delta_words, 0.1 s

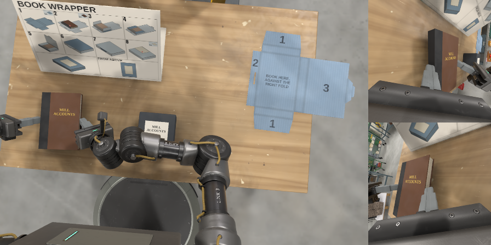R -339 1224 102, -55 67 49, 83 47 30, 0. L -496 1224 109, 67 70 23, 74 -62 -25, 0. Base. Camera 1270, 0 100 8, 100 0 0

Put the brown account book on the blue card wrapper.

R left 2 up 5 tipaway 0 open 1 L right 3 up 4 near 1 tipaway 0 B500500500
